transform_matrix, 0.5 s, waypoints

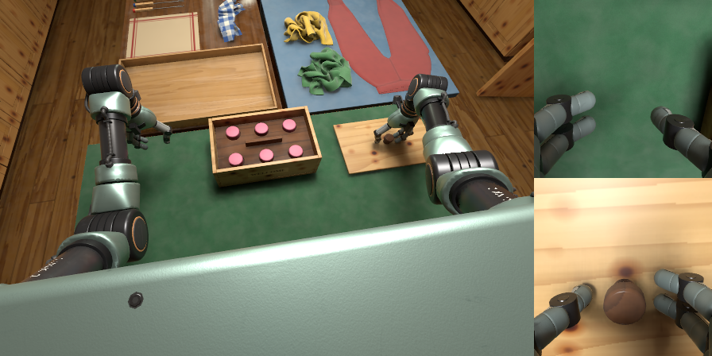R 531 -501 34, 0 0 -100, 1 -100 0, 51, tips 0 -35 145, 12 34 146, -12 34 147. L 564 257 144, 4 0 -100, 1 -100 0, 46, tips 0 32 146, 12 -31 147, -12 -31 146. Base. Camera 114 -10 769, 41 -6 -91, -15 -99 0
right matrix: 1.000 0.005 -0.001 0.531 0.005 -1.000 0.000 -0.501 -0.001 0.000 -1.000 0.034; gripper: 0.051; thumb: 0.000 -0.035 0.145; index: 0.012 0.034 0.146; middle: -0.012 0.034 0.147
left matrix: 0.999 0.007 0.042 0.564 0.007 -1.000 -0.001 0.257 0.042 0.001 -0.999 0.144; gripper: 0.046; thumb: 0.000 0.032 0.146; index: 0.012 -0.031 0.147; middle: -0.012 -0.031 0.146
base: 0.000 0.000 0.000

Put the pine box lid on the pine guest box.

right matrix: 1.000 0.005 0.001 0.531 0.005 -1.000 -0.001 -0.500 0.001 0.001 -1.000 0.033; gripper: 0.041; thumb: 0.000 -0.030 0.145; index: 0.012 0.029 0.146; middle: -0.012 0.029 0.147
left matrix: 0.999 0.007 0.043 0.564 0.007 -1.000 -0.001 0.256 0.043 0.002 -0.999 0.144; middle: -0.012 -0.030 0.146
